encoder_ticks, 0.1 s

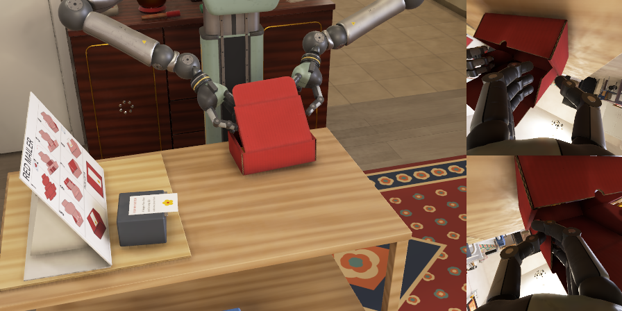R joints 62 62 -102 124 5 -34 0, 538 -114 107, 70 48 -53, -39 88 27, 0, tips 0 -5 143, 23 -10 139, 0 9 147, -23 5 146. L joints 59 58 -107 133 19 -50 -6, 491 88 115, 74 -40 -54, 28 91 -29, 36, tips 0 27 145, 23 -27 146, 0 -26 146, -23 -26 146. Torso joints 730. Base. Camera 2075 -401 934, -85 15 -51, 19 98 -2
2750,2748,888,3462,2104,1663,2053,0,0,-5,143,23,-10,139,0,9,147,-23,5,146,2720,2705,829,3558,2264,1482,1978,36,0,27,145,23,-27,146,0,-26,146,-23,-26,146,730,0,0,2048

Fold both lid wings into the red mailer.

2751,2746,888,3457,2096,1666,2062,0,0,12,134,23,-10,139,0,-17,133,-23,-15,136,2697,2754,819,3608,2315,1489,1916,40,0,29,145,23,-28,146,0,-27,146,-23,-27,146,730,0,0,2048
